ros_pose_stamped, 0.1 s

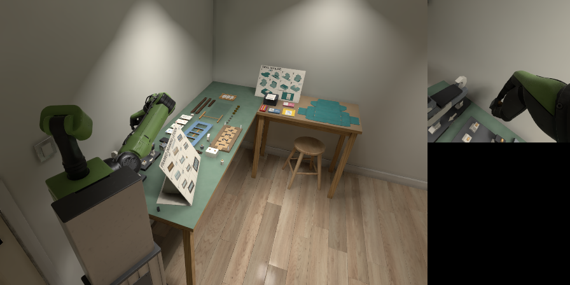R 508 -476 249, -3 21 -98, 84 53 9, 5, tips 16 33 124, 16 61 125, 6 45 63, -11 43 56. Base. Camera -712 169 1072, 56 -60 -57, -73 -69 2
pose: {position: {x: 0.5082, y: -0.4758, z: 0.2491}, orientation: {x: -0.477, y: -0.872, z: -0.086, w: 0.066}}
gripper: {position: 0.0049}
thumb: {thumb_x: 0.0158, thumb_y: 0.0330, thumb_z: 0.1240}
index: {index_x: 0.0158, index_y: 0.0611, index_z: 0.1250}
middle: {middle_x: 0.0065, middle_y: 0.0447, middle_z: 0.0629}
ring: {ring_x: -0.0107, ring_y: 0.0430, ring_z: 0.0558}
base: {forward: 0.0000, left: 0.0000, turn_left: 0.000}

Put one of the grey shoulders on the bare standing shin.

pose: {position: {x: 0.5172, y: -0.4676, z: 0.1937}, orientation: {x: -0.501, y: -0.863, z: -0.055, w: 0.031}}
gripper: {position: 0.0000}
thumb: {thumb_x: 0.0159, thumb_y: 0.0440, thumb_z: 0.1210}
index: {index_x: 0.0173, index_y: 0.0512, index_z: 0.1218}
middle: {middle_x: 0.0064, middle_y: 0.0447, middle_z: 0.0628}
ring: {ring_x: -0.0108, ring_y: 0.0431, ring_z: 0.0558}
